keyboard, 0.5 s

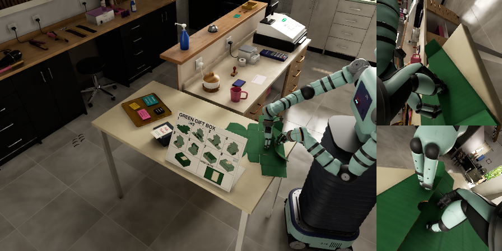R 445 1238 1253, -1 100 0, -23 0 -97, 44, tips 13 11 105, 17 68 105, 4 68 105. L 506 1212 1228, -43 90 1, -1 1 -100, 0, tips 12 -41 103, 18 -39 104, 3 -38 103. Base. Camera 2113, -1 65 76, 100 2 0

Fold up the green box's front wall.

R> x4 thumb -1 1 0 L> a1 f4 w1 thumb 2 -12 -10 index -1 8 -6 middle 1 4 -3
